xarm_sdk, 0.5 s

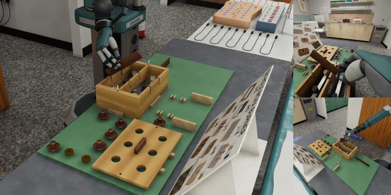R 575 436 151, 2 63 -78, 100 -6 -2, 1, tips 15 38 124, 24 53 126, 6 54 126. Base. Camera 1460 985 664, -76 -37 -53, -45 89 3
arm.set_servo_cartesian([574.9, 435.5, 150.6, -178.8, -39.1, 86.0])
arm.set_gripper_position(8)
arm.move_thumb(15.4, 37.8, 124.2)
arm.move_index(24.2, 53.0, 125.6)
arm.move_middle(6.1, 54.3, 125.6)
base.move(0.0, 0.0, 0.0)

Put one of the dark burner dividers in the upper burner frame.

arm.set_servo_cartesian([575.3, 436.0, 144.1, -178.8, -39.0, 86.0])
arm.set_gripper_position(0)
arm.move_thumb(16.3, 46.0, 122.2)
arm.move_index(23.1, 49.4, 124.6)
arm.move_middle(5.6, 51.0, 124.3)
base.move(-0.2, 0.0, 0.0)
